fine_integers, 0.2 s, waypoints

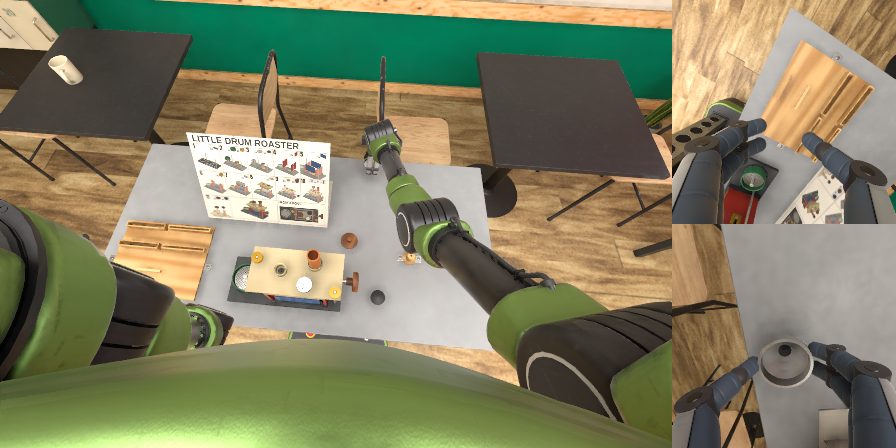R 719 -63 51, 0 0 -100, -100 -1 0, 50, tips 0 -34 145, 12 34 147, -12 34 147. L 221 602 234, 0 0 -100, 91 41 0, 38, tips 0 28 145, 12 -27 146, -12 -27 146. Base. Camera 93 8 896, 40 4 -91, 10 -100 0
71866,-6287,5128,22299,-22099,31,5045,0,-3367,14495,1152,3372,14654,-1151,3405,14690,22100,60176,23418,-17044,-26352,29,3802,0,2829,14514,1152,-2712,14638,-1152,-2653,14636,0,0,0

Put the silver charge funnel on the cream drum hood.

71695,-6219,7521,22300,-22099,32,3525,0,-1638,14126,1152,1956,14360,-1152,1977,14397,22081,60172,23426,-17044,-26352,29,3815,0,2818,14538,1151,-2721,14632,-1151,-2658,14636,11,8,2
